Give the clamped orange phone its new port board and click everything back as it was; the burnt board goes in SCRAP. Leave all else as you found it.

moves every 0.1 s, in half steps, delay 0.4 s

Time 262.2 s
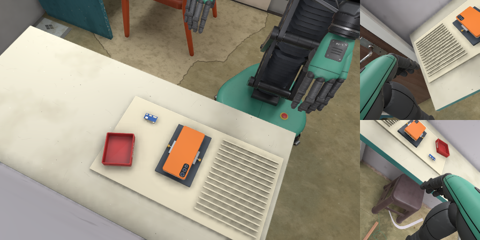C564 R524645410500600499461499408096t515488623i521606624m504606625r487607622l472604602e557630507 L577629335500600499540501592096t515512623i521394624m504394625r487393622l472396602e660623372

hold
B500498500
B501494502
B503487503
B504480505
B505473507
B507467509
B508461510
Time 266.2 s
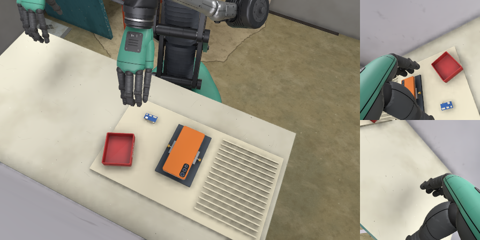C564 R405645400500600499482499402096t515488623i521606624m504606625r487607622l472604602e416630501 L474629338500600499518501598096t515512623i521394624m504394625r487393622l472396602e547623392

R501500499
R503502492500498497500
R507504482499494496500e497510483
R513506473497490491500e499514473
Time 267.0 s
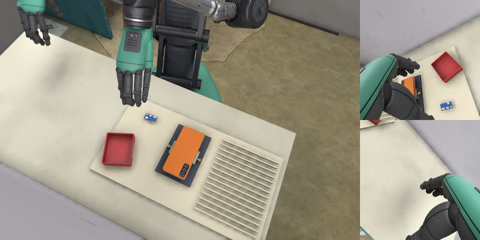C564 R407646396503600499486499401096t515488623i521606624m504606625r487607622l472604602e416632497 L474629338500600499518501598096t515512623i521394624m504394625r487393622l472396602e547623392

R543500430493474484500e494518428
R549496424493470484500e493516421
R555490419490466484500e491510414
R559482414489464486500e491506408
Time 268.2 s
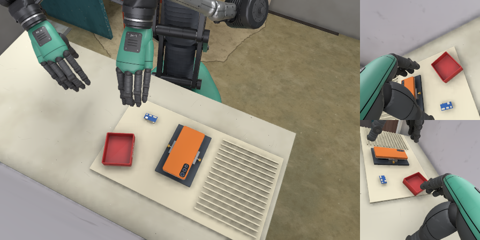C564 R439638352531595498549482415096t515488623i521606624m504606625r487607622l472604602e411634447 L474629338500600499518501598096t515512623i521394624m504394625r487393622l472396602e547623392

R535440447489470506500e494436425
R528440451490474507500e494432433
R519440456490476507500e495432443
R512442463490480507500e496434450
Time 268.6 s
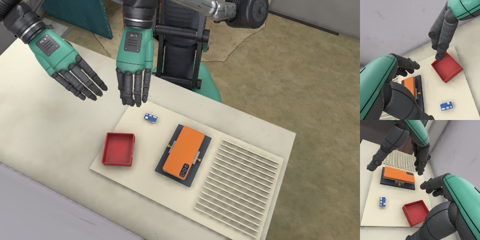C564 R450626339530595499570477433096t515488623i521606624m504606625r487607622l472604602e409623428 L474629338500600499518501598096t515512623i521394624m504394625r487393622l472396602e547623392

R506446469490484507500e498438460
R500450472491488508500e498440469
R499452476491490508500e499446473
R497458480493492507500e499454479
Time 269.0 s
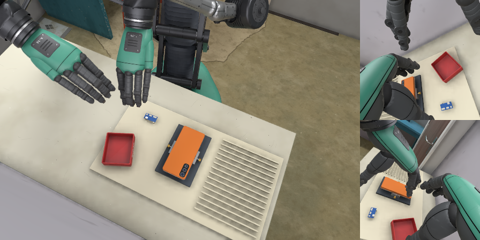C564 R454614330525597497582477448096t515488623i521606624m504606625r487607622l472604602e409609416 L474629338500600499518501598096t515512623i521394624m504394625r487393622l472396602e547623392

R496466484494494506500e499462484
R494472489496496504500e499468490
R494480491e500478494
R497488497
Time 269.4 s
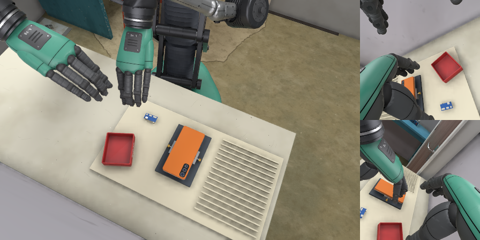C564 R454605324520598494588479456096t515488623i521606624m504606625r487607622l472604602e409597410 L474629338500600499518501598096t515512623i521394624m504394625r487393622l472396602e547623392

R499496499
hold
hold
hold
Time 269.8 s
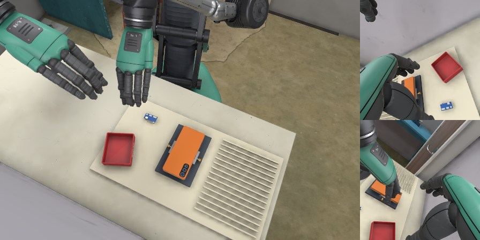C564 R453601322518598492589480458096t515488623i521606624m504606625r487607622l472604602e409592408 L474629338500600499518501598096t515512623i521394624m504394625r487393622l472396602e547623392

Rt501500500i500501500
Rt520512503i501507497m500504500r500501500
Rt550542495i502517492m500514497r499509497l499502499
Rt558571477i504531479m500534488r498516493l495508495
Rt532587458i504529478m500533485r496529483l491514489
Rt492576457m501526483l491514487
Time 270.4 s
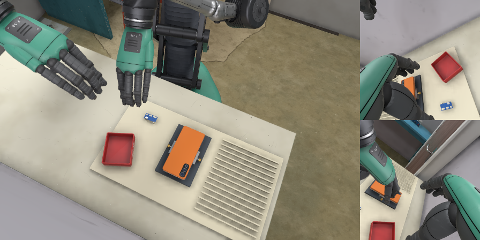C564 R453601322518598492589480458096t516489623i521606624m504606625r487607622l472604602e409592408 L474629338500600499518501598096t515512623i521394624m504394625r487393622l472396602e547623392

Rt477545474i502509491m501514488r497518485
Rt483517491i501504496m500508493l497504495
Rt495500502i497490508m499493506r499503497
Rt496486510i491460524m499451523r501478515l499492506
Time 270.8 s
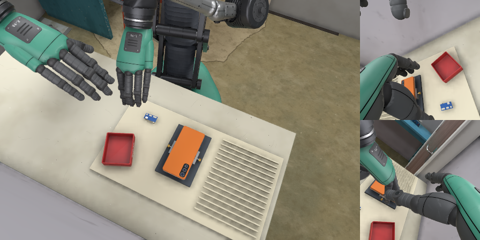C564 R453601322518598492589480458051t580572592i525635606m504642612r484632610l465615595e409592408 L474629338500600499518501598096t515512623i521394624m504394625r487393622l472396602e547623392

Rt488471513i491429524m500407504r504425516l506455515
Rt477460506i496429512m502409463r507404479l514427492
Rt469460495i500451499m503447453r506430450l514435463
Rt478472493r503474457l517473456
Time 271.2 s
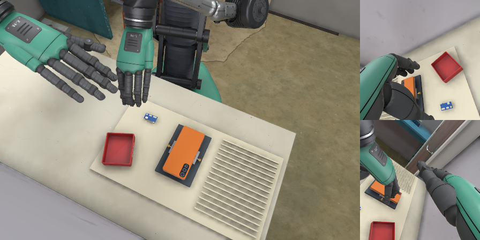C564 R453601322518598492589480458024t559600578i524632609m504645610r482642601l461618591e409592408 L474629338500600499518501598096t515512623i521394624m504394625r487393622l472396602e547623392

Ri500492498m501497491
Rt495495498m500500494r500500494
Rt498498499i500496499l500500498
Rt498498499i500497499 L496498501
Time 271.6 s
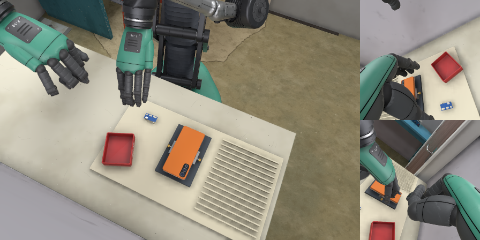C564 R453601322518598492589480458000t531555585i517554626m506544582r490541577l477540575e409592408 L474629338500600499518501598096t515512623i521394624m504394625r487393622l472396602e547623392

L487498507501502501500e499490490
L476496512503502500500e499478482
L469496517504502499500e496466473
L463494519506502497500e493454467
